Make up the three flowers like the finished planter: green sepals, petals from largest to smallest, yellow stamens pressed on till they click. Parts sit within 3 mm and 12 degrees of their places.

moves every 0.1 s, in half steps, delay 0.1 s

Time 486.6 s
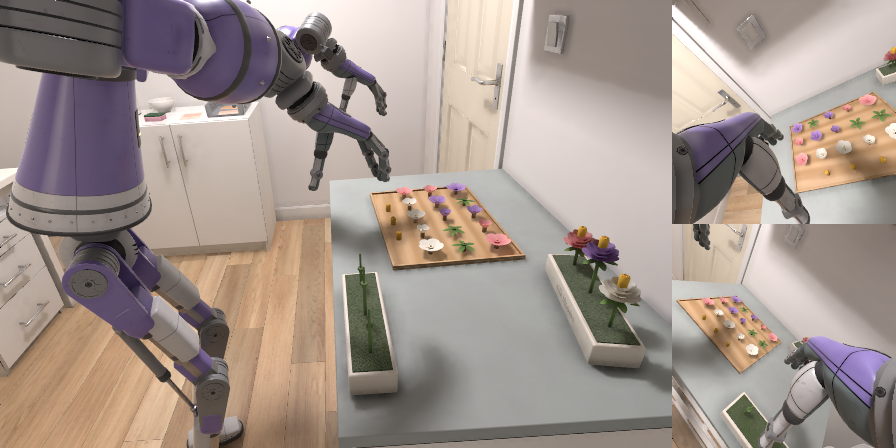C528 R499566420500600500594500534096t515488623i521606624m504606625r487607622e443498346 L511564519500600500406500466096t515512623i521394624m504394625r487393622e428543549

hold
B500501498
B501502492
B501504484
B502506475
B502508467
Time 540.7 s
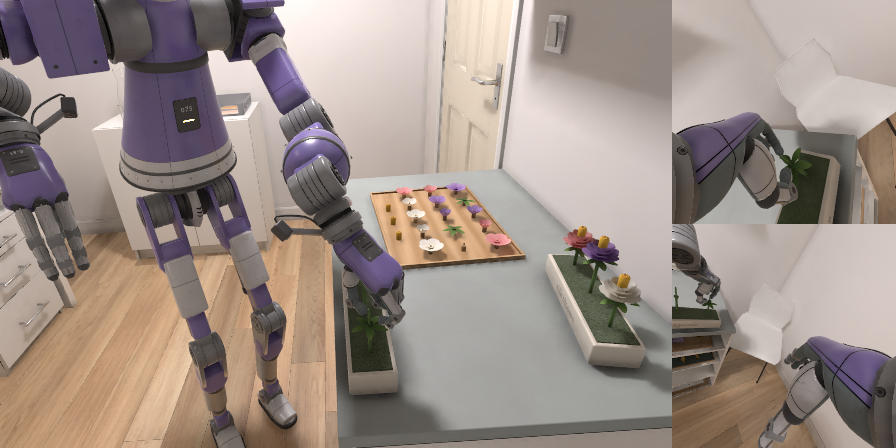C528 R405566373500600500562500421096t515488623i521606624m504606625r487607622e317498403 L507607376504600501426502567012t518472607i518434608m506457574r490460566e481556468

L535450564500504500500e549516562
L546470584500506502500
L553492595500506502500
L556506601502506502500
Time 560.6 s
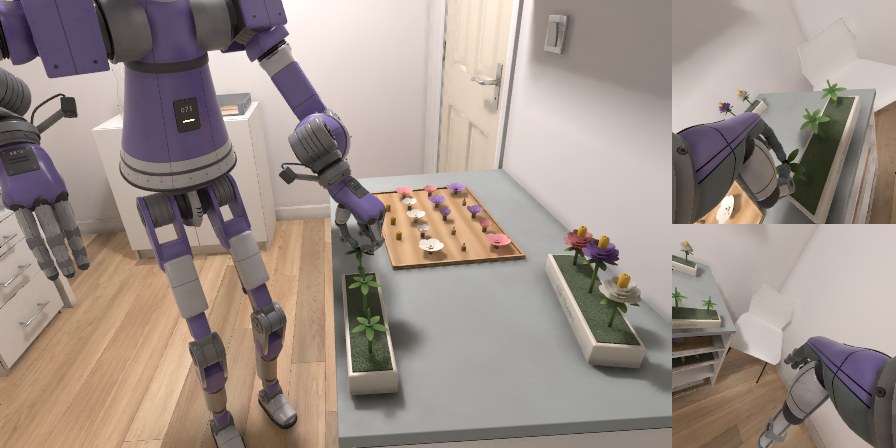C528 R405566373500600500562500421096t515488623i521606624m504606625r487607622e317499403 L504604420500600500417500556001t518466606i519444608m507455565r490458557e488572508

L504508503
L502510502
L500512502
L500512500
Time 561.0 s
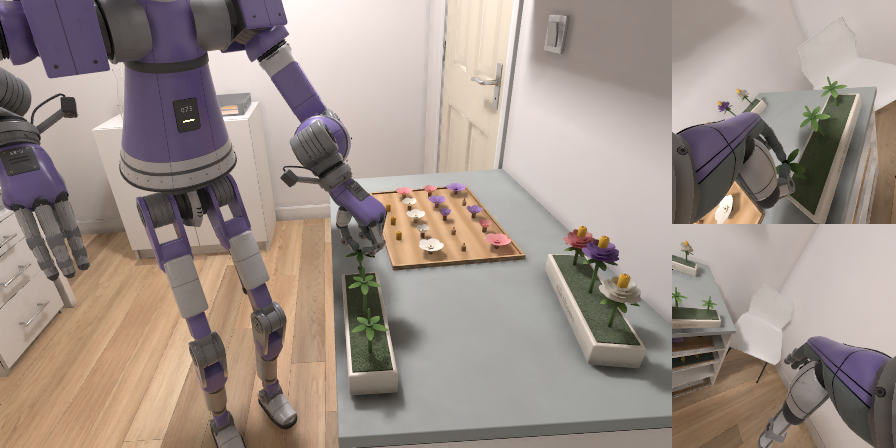C528 R405566373500600500562500421096t515488623i521606624m504606625r487607622e317499403 L505606421500600500417500556001t518466606i519444608m507455565r490458557e488572509

L500512500
L500512500
L500512500
L500512500
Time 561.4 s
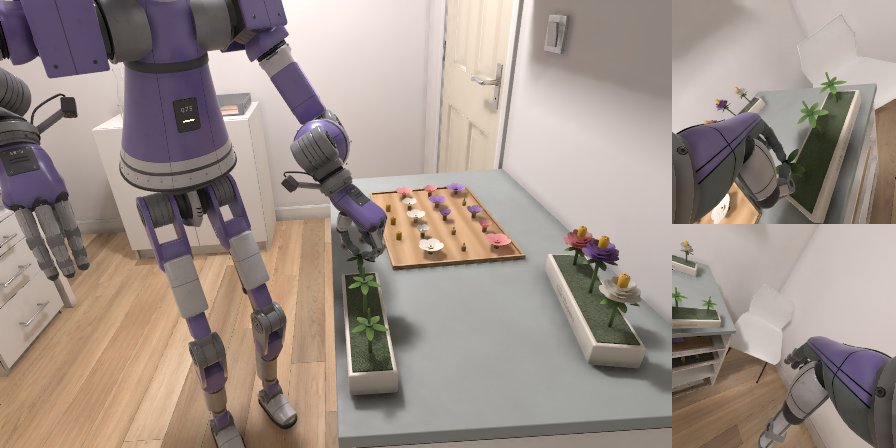C528 R405566373500600500562500421096t515488623i521606624m504606625r487607622e317499403 L505608421500600500417500556001t518466606i519444608m507455565r490458557e487572509

L500512500
L500512500
L500512500
L500510500
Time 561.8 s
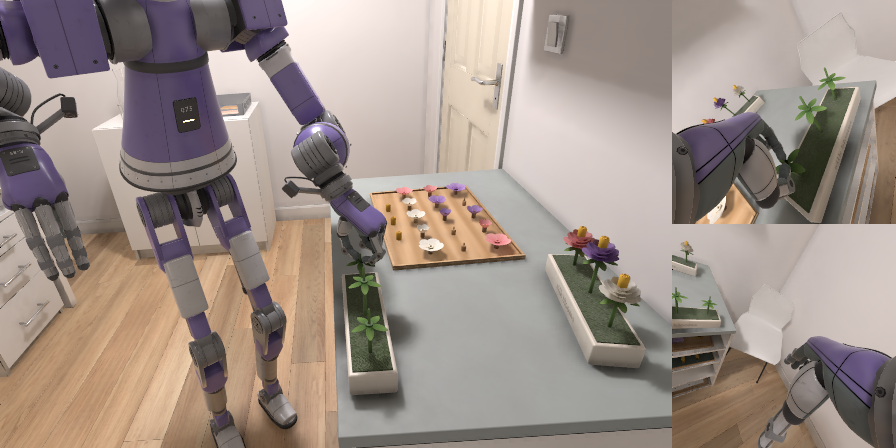C528 R405566373500600500562500421096t515488623i521606624m504606625r487607622e317499403 L505611421500600500417500556001t518466606i519444608m507455565r490458557e486573510

L500510500
L500512500
L500512500
hold
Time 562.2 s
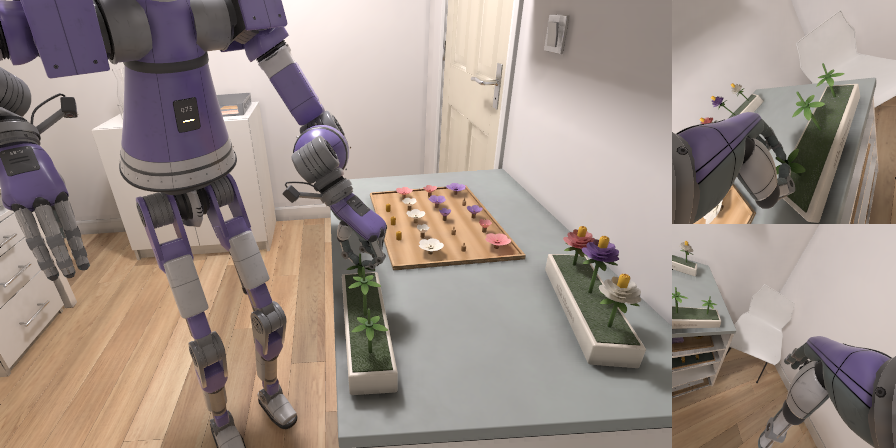C528 R405566373500600500562500421096t515488623i521606624m504606625r487607622e317499403 L505613421500600500417500556001t518466606i519444608m507455565r490458557e486573510

hold
Lm500500499r500499500
Lt500498499i500502499
Lt500501500i500499500m500500501r500501500
Lm500500501r500501500
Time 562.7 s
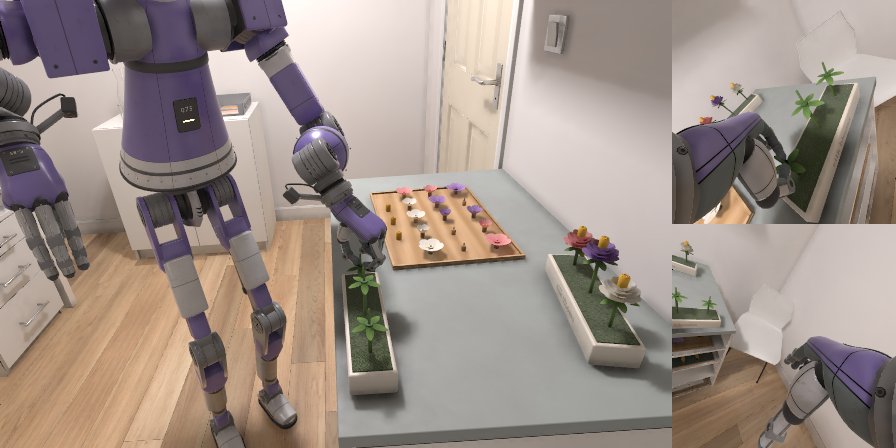C528 R405566373500600500562500421096t515488623i521606624m504606625r487607622e317499403 L505613421500600500417500556001t518466606i519444608m507455565r490458557e486573510

Lt500502500i500498500
Lt500506500i499492500m500501503r500501503
Li499491500m500501505r500501506
Lt500503500m500501507
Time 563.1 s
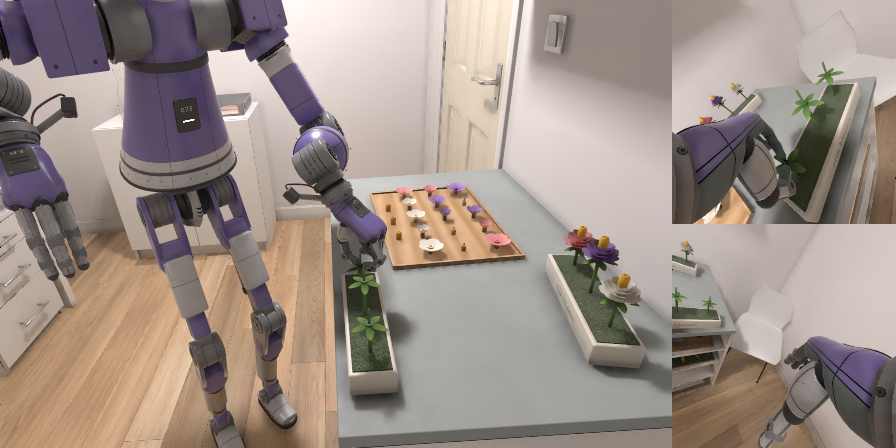C528 R405566373500600500562500421096t515488623i521606624m504606625r487607622e317499403 L505614421500600500417500556005t518469606i519441608m507456566r490459558e486573510

Lr500500505
L500490500m500500503
L502476502m500500502r500500502
L518472517500492500500r500500501
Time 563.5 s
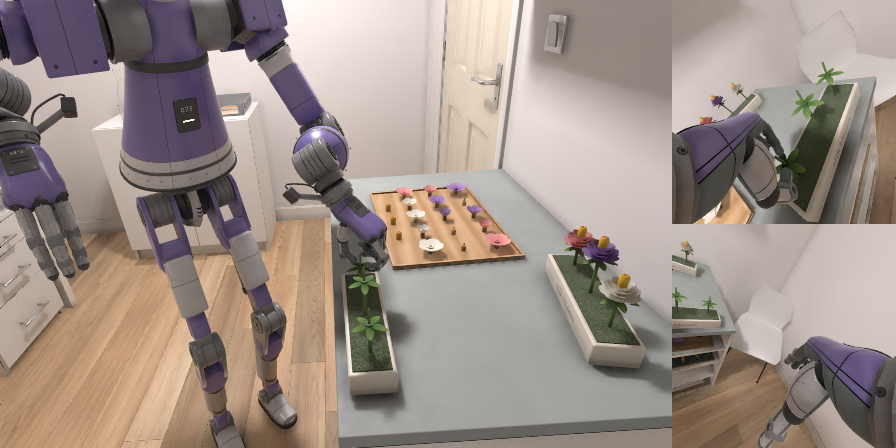C528 R405566373500600500562500421096t515488623i521606624m504606625r487607622e317499403 L505613421500600500417500556011t518472606i518434608m507457573r490460565e486573510

L537478536500482500500t499500500
L552496556500474500500t499506500i499494500e515494537
L565512568500470500500t497511501i498489500
L570524573500468500500t498511502i498487501
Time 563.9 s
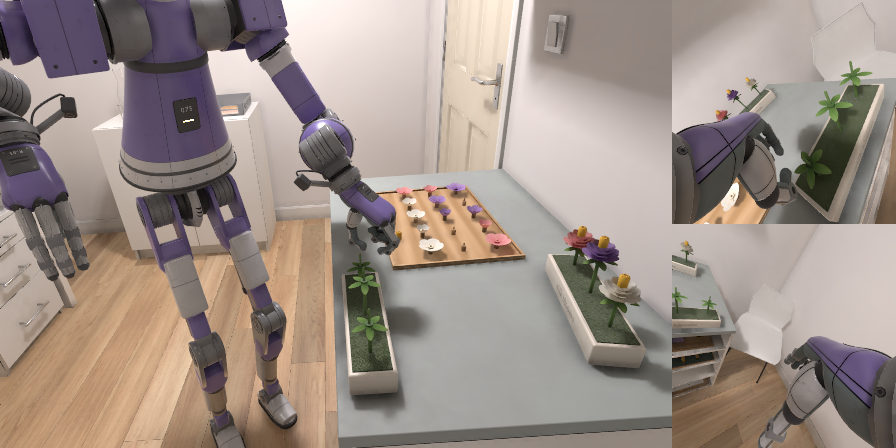C528 R405566373500600500562500421096t515488623i521606624m504606625r487607622e317499403 L511609428500600500411500546013t517473606i518433608m507457574r490460566e488572514

L570528573500466500500t499509502
L572530575500466500500i499496501
L572530573500466500500e507492535
L570532571500466498500e508492529
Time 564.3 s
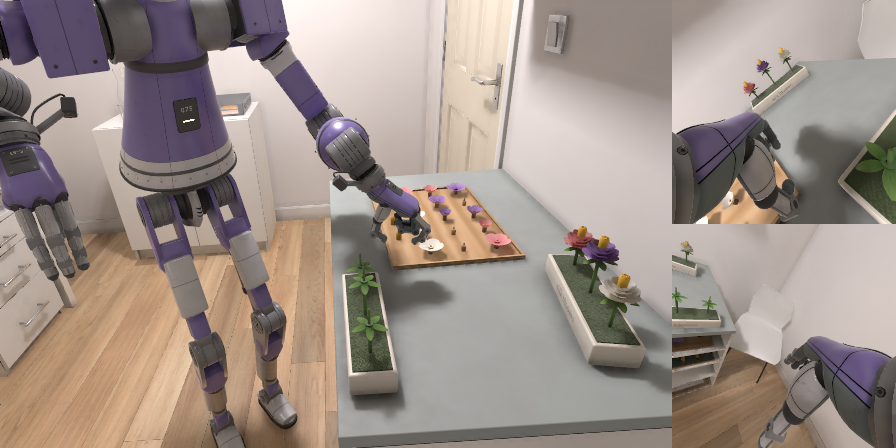C528 R405566373500600500562500421096t515488623i521606624m504606625r487607622e317499403 L527614443499600499403500523032t516486609i516420609m507457574r490460566e489571524

L568532571500466498500
L559532563502472500500
L547528550500478500500
L528524530500486500500
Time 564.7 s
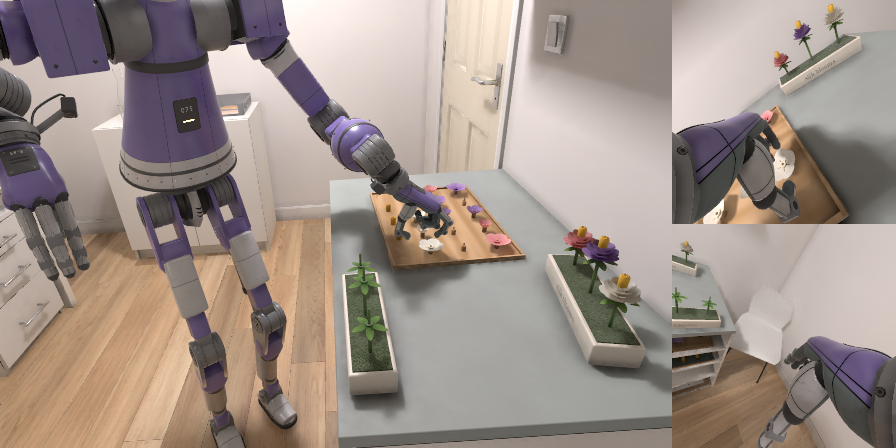C528 R405566373500600500562500421096t515488623i521606624m504606625r487607622e317499403 L541621458500600500400500499033t516487609i515420609m507457574r490460566e490570530

L514518516
L505510505500498498500
hold
hold
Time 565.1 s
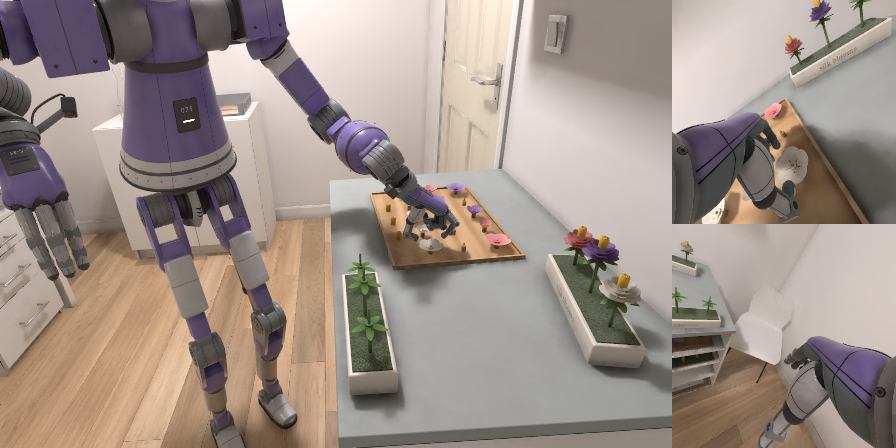C528 R405566373500600500562500421096t515488623i521606624m504606625r487607622e317499403 L545625462500600499400500493033t516487609i515420609m507457574r490460566e490570530

hold
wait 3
L500512502
L501524504
L501524504
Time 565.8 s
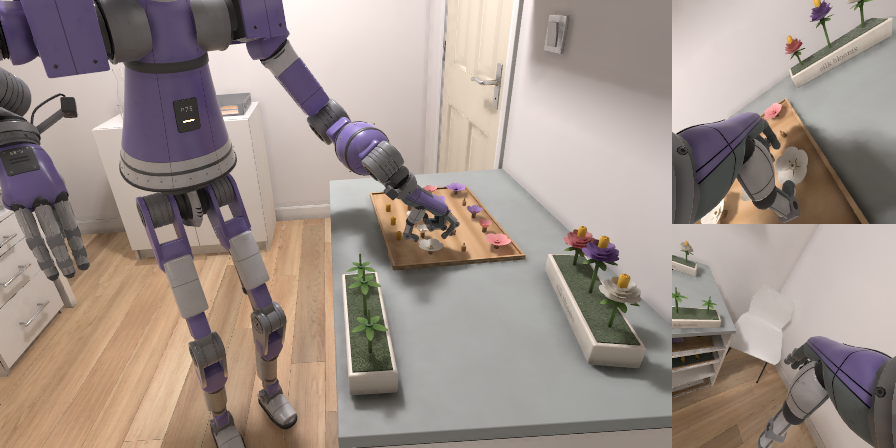C528 R405566373500600500562500421096t515488623i521606624m504606625r487607622e317498403 L545625462500600499400500493033t516487609i515420609m507457574r490460566e489570530

L502516500
L500508500
hold
hold
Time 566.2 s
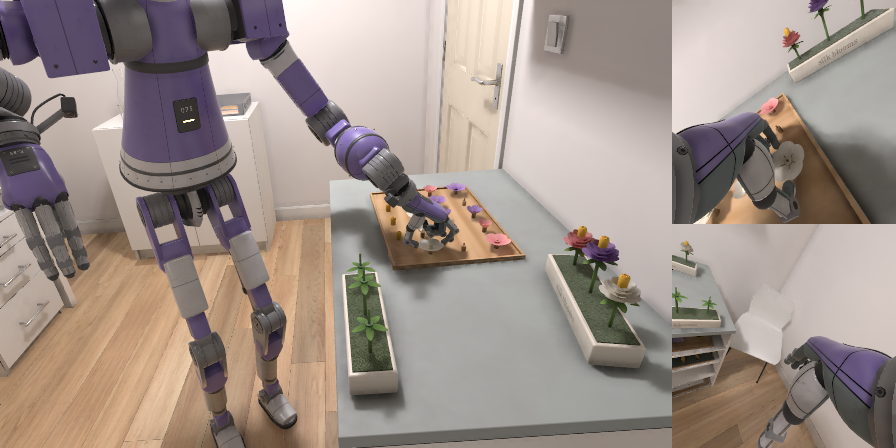C528 R405566373500600500562500421096t515488623i521606624m504606625r487607622e317498403 L545630463500600499400500493033t516487609i515420609m507457574r490460566e488571530

Lt501497498i501503498
Lt501494498i501505498
Li501505499
Lt500496499i500505500
Lt500499499i500502499
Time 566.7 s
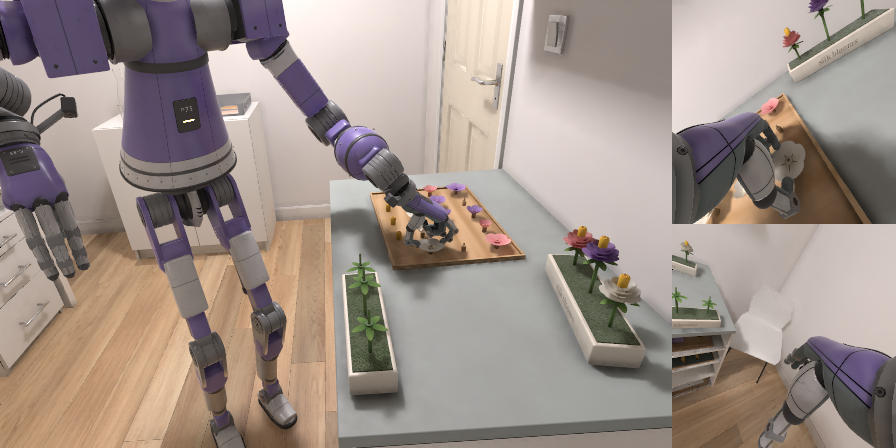C528 R405566373500600500562500421096t515488623i521606624m504606625r487607622e317498403 L545630463500600499400500493028t516483607i516423608m507457574r490460566e488571530

Lt500498500i500502499m500500497r500500497
L500498500t500498500
L500488500t500496499i500503499m500500497r500500497
L500476498m500500497r500500497
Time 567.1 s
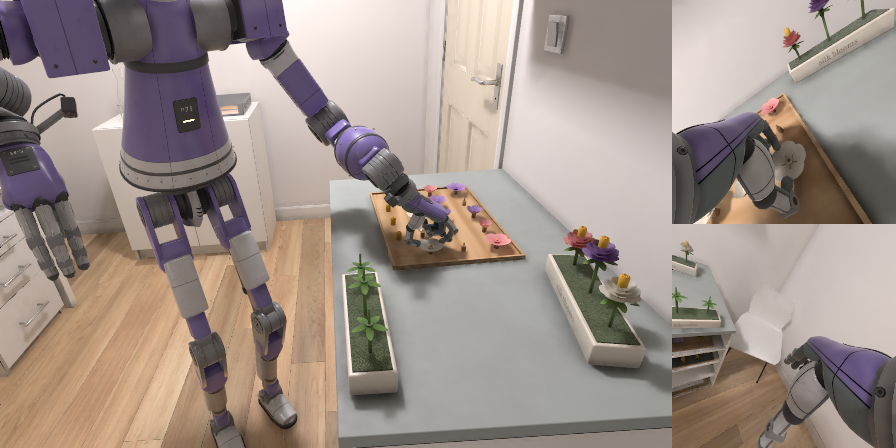C528 R405566373500600500562500421096t515488623i521606624m504606625r487607622e317499403 L545629463500600499400500493026t516482607i516425607m507457572r490460563e488571530

L497456491500502500500m500500497
L492442483500508500500i500503500m500500497r500499498e518488501
L484432459502518500500m500500497r500499498e522486491
L473432439502526502500m500499498e522488477
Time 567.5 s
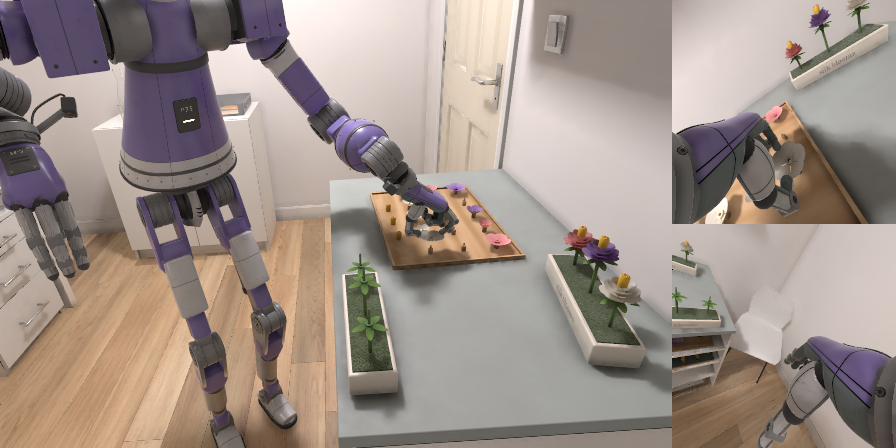C528 R405566373500600500562500421096t515488623i521606624m504606625r487607622e317499403 L545621461501600499400500495025t516481606i516425607m507457568r490459560e490569531

L467440422500532502500
L464454416500536500500
L464466416500536500500
L462470413500536500500
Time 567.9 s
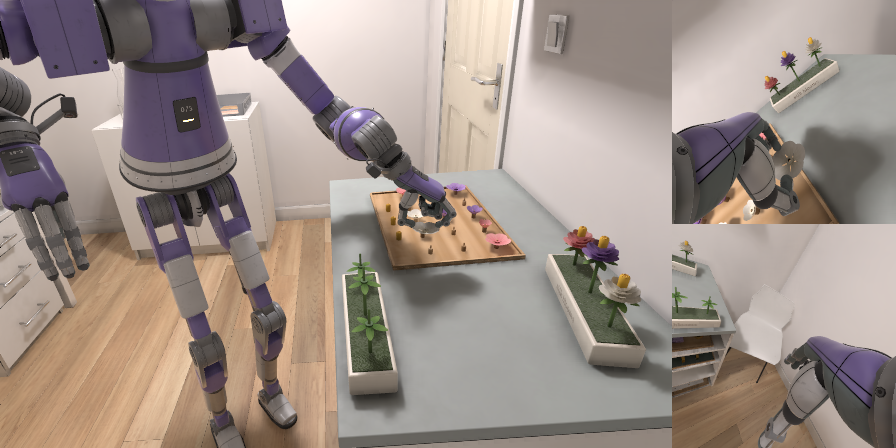C528 R405566373500600500562500421096t515488623i521606624m504606625r487607622e317499403 L538609446500600500401500517025t516480606i516425608m507456566r490459559e494568524

L464476416500536500500
L464480416498536500500
L464484416498536502500
L464486416500536502500
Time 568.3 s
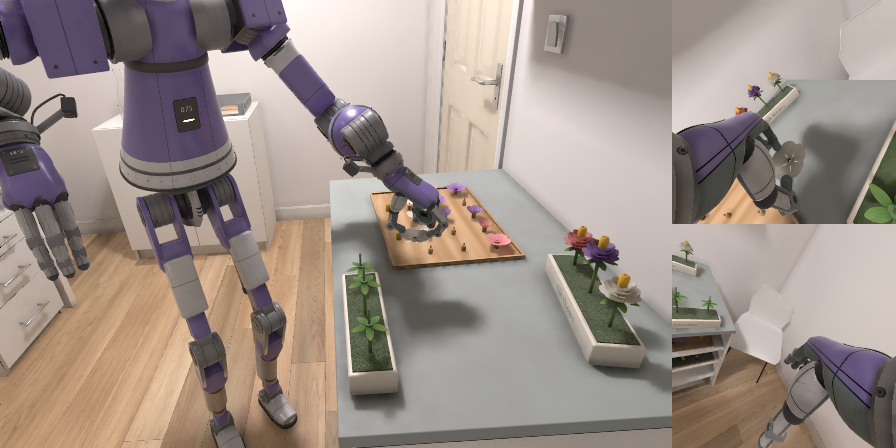C528 R405566373500600500562500421096t515488623i521606624m504606625r487607622e317499403 L530603428500600500410500543025t516480606i516425608m507456566r490459559e495567513

L464484416500536500500e508484447
L462484415498538500500
L464484418498536500500i501504499
L466486418500536500500
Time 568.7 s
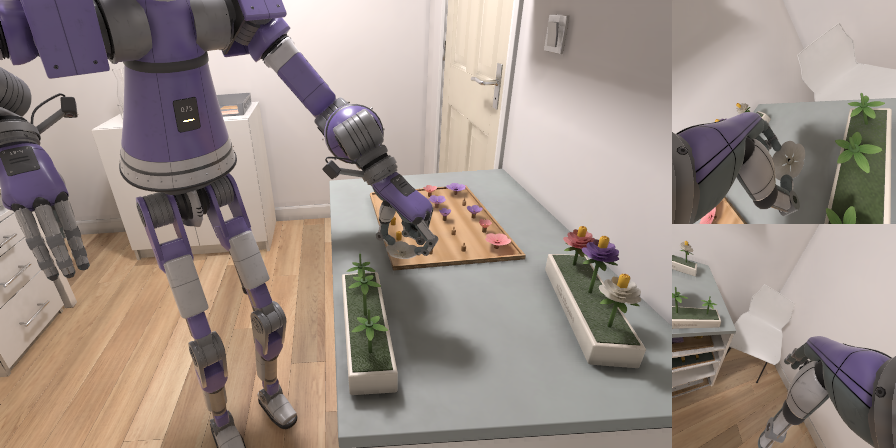C528 R405566373500600500562500421096t515488623i521606624m504606625r487607622e317499403 L522600410500600500424500566025t516480606i516425608m507456566r490459559e496564501

L464486416500536500500
L464488418498534500500
L464490416498536502500
L466494418500536500500
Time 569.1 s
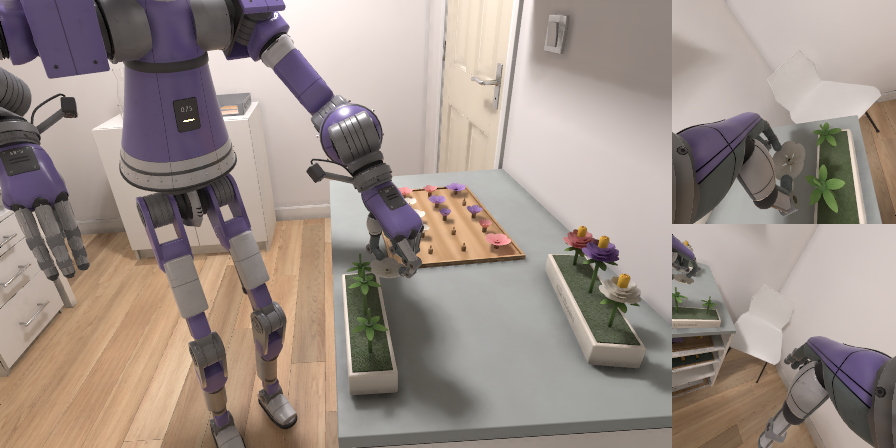C528 R405566373500600500562500421096t515488623i521606624m504606625r487607622e317499403 L515597392500600500444500583025t516480606i517425608m507456566r490459559e495559487

L472504433500528500500
L477514448498522500500
L486518470498514500500
L496514487
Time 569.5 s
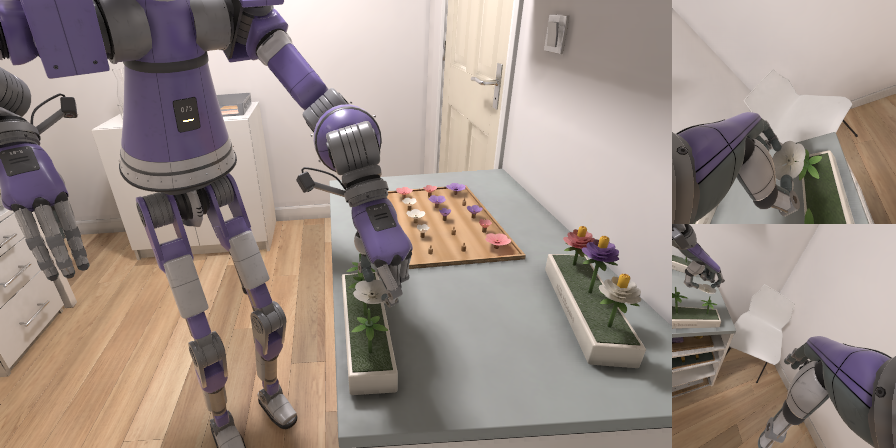C528 R405566373500600500562500421096t515488623i521606624m504606625r487607622e317499403 L508598378500600500463500593025t516480606i517425608m507456566r490459559e492554475

hold
L500504500
hold
hold
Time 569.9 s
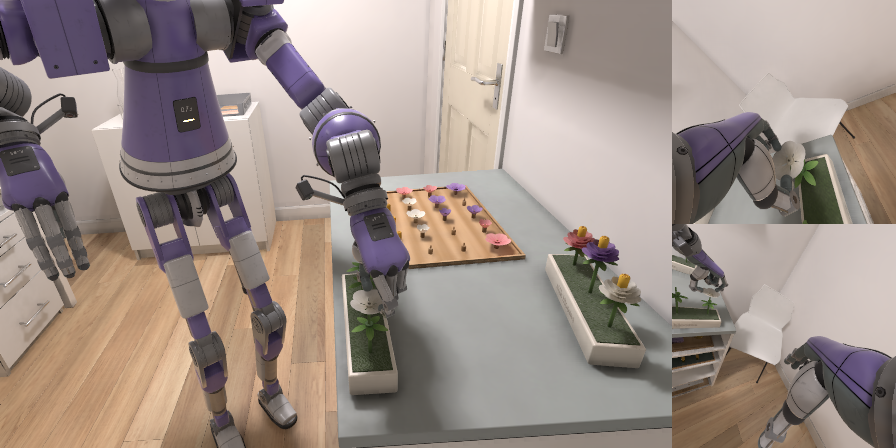C528 R405566373500600500562500421096t515488623i521606624m504606625r487607622e317499403 L508600376500600500466500594025t516480606i517425608m507456566r490459559e491553473

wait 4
L500504502
L498508502
L498510502
L500510500
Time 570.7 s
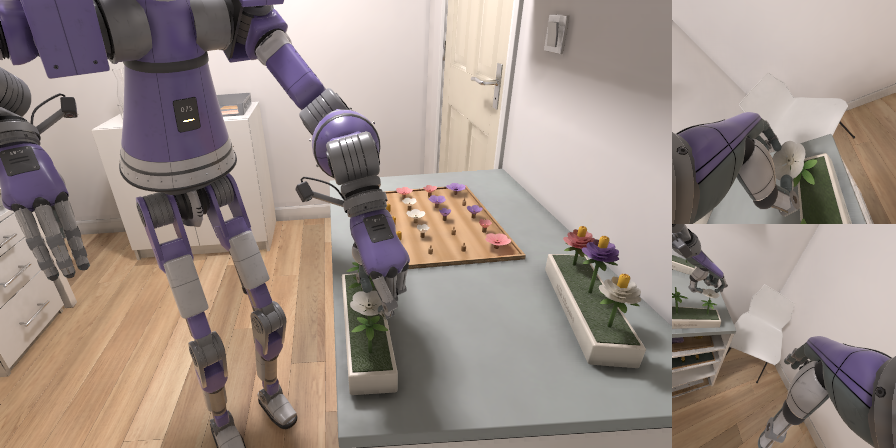C528 R405566373500600500562500421096t515488623i521606624m504606625r487607622e317499403 L508600376500600500466500594025t516480606i517425608m507456566r490459559e491554474

L500512500
L500512500
L500512500
L500512500
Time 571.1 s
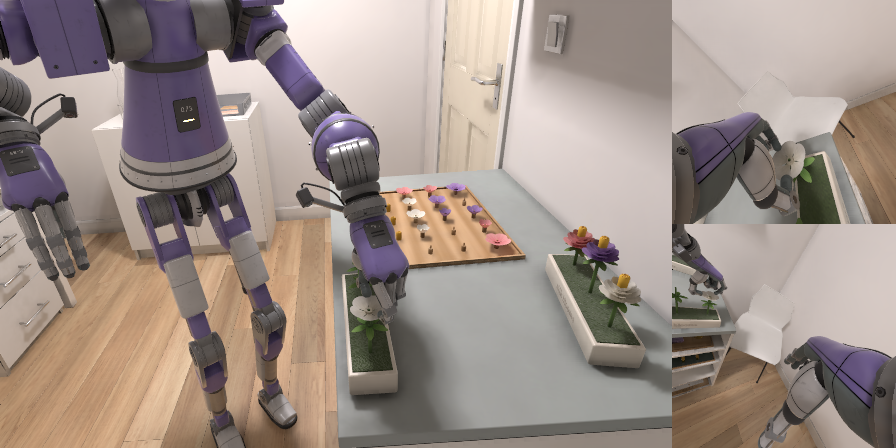C528 R405566373500600500562500421096t515488623i521606624m504606625r487607622e317499403 L507603376500600500466500594025t516480606i517425608m507456566r490459559e490554474

L500512500
L500510500
L500510500
L500512500
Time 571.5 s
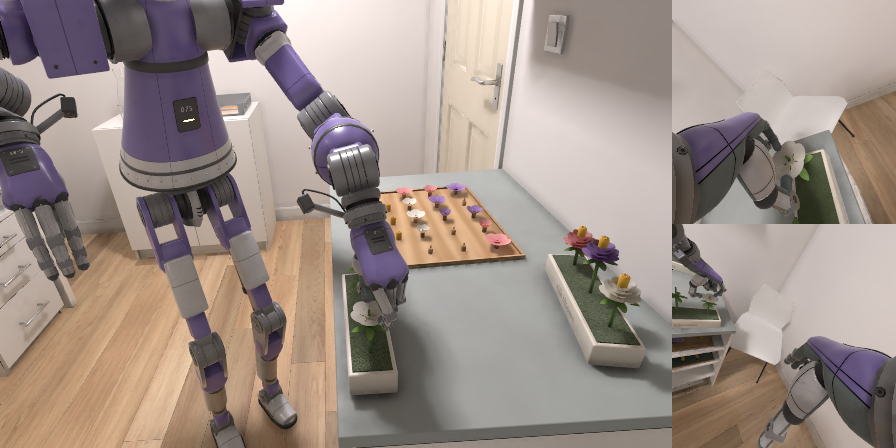C528 R405566373500600500562500421096t515488623i521606624m504606625r487607622e317499403 L507606376500600500466500594025t516480606i517425608m507456566r490459559e490555474

L500512500
L500508500
hold
hold
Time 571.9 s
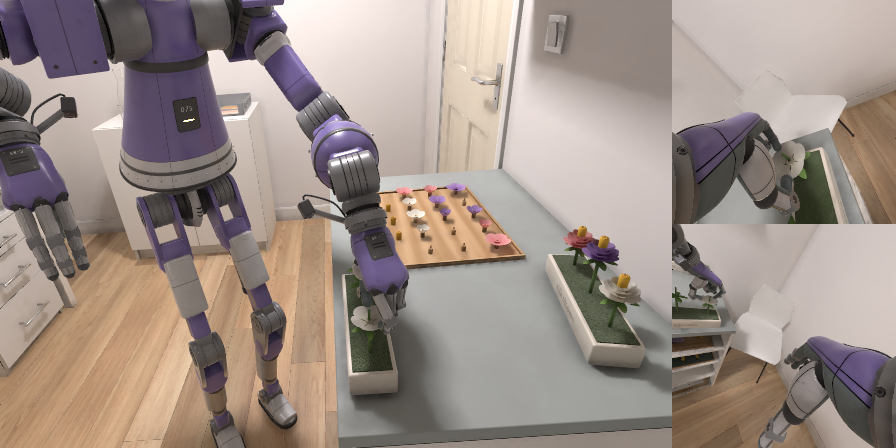C528 R405566373500600500562500421096t515488623i521606624m504606625r487607622e317499403 L507608376500600500466500594025t516480606i517425608m507456566r490459559e489555473

Lt500498500i500504498
Lt500499500i500502499
Lt500501500i500499500
L500500500t498501500
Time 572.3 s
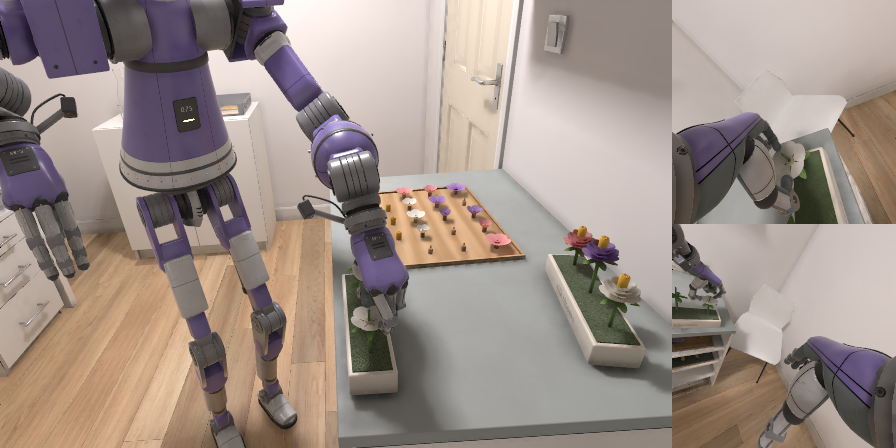C528 R405566373500600500562500421096t515488623i521606624m504606625r487607622e317499403 L507608376500600500466500594025t516481607i516426608m507456566r490459559e489555473

Lt498502500i500498500
Lt500501500i500497500m500500501r500500501
Lt501501500i500498500m500501504r500501504
Lt501501500m500501505r500501505
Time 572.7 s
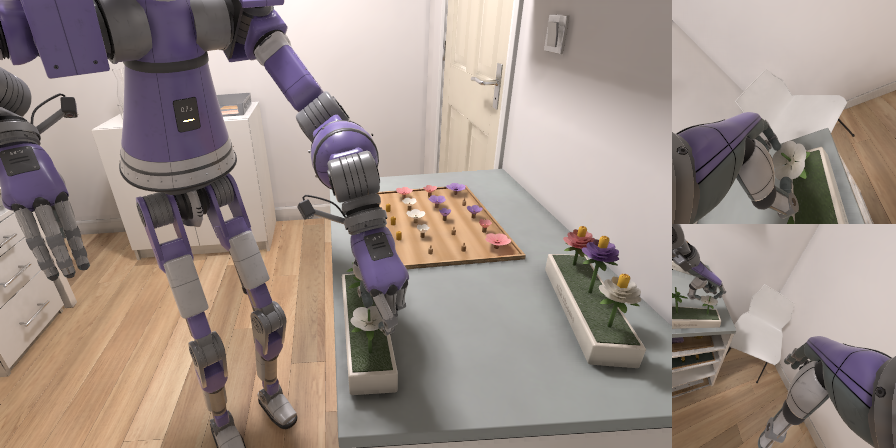C528 R405566373500600500562500421096t515488623i521606624m504606625r487607622e317499403 L507608376500600500466500594027t515482607i516424608m507456566r490459559e489555473

Lm500500505r500501505
L500486500m500500504
L500468500
L503452507r500500501
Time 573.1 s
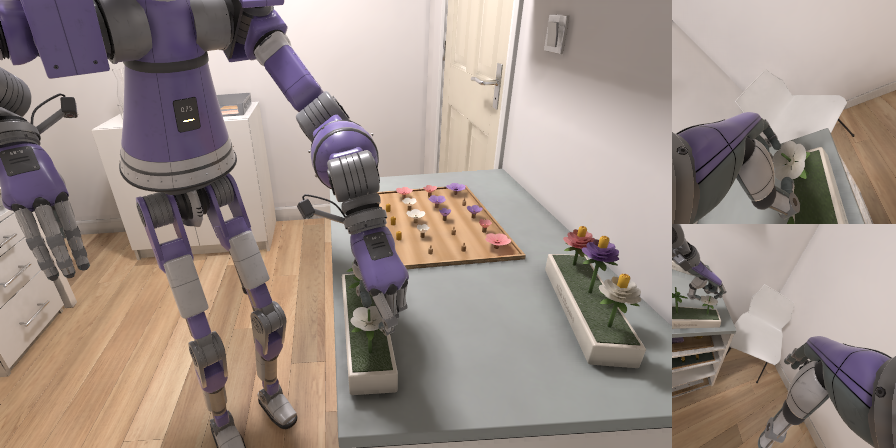C528 R405566373500600500562500421096t515488623i521606624m504606625r487607622e317499403 L507607376500600500466500594029t516483607i516422608m507456573r490460565e489555474

L508442517
L522450544500496500500e536502542
L534466572500492502500
L541488593502492502500
